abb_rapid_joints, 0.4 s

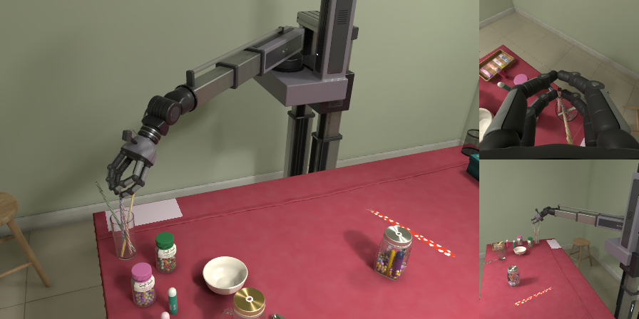R joints -41 161 214 -5 -38 92, 851 675 1004, 63 47 -62, 63 -77 6, 0, tips 18 -8 146, 18 5 146, -18 10 148, -18 -9 147. Torso joints 826. Camera 901 1667 1648, -31 -81 -50, -94 35 3
MoveAbsJ [-40.8,161.2,213.7,-5.1,-38.5,92.5], vmax, fine, tool0;
g_MoveTo 0.0;
Set_thumb [18.4,-8.3,146.1];
Set_index [18.4,4.7,145.8];
Set_middle [-18.4,9.7,147.5];
Set_ring [-18.4,-9.0,147.1];
Set_torso [826.4];

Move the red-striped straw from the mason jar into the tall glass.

g_MoveTo 26.6;
Set_thumb [18.4,-23.7,146.0];
Set_index [18.4,23.5,145.9];
Set_middle [-18.4,22.9,146.5];
Set_ring [-18.4,-22.4,146.2];
